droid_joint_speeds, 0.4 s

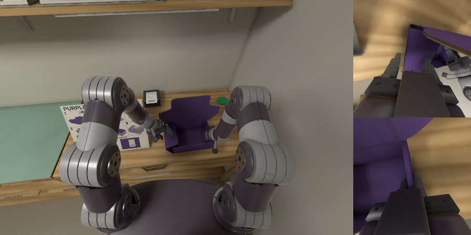R joints 4 26 43 107 -9 -28 -4, 458 -198 27, 52 4 -85, 16 -99 5, 15. L joints -4 23 31 106 67 31 -49, 412 58 89, 7 -48 -87, 13 -86 49, 60. Torso joints 714. Base. Head 0 52. Camera 15 1 763, 62 0 -79, 0 -100 0

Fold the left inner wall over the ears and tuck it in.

[0.00, 0.00, 0.00, 0.00, 0.00, 0.00, 0.00, 0.90, -0.12, 0.05, 0.07, -0.11, 0.21, 0.04, -0.09, 0.41, 0.000, 0.000, 0.000, 0.000, 0.00, 0.00]
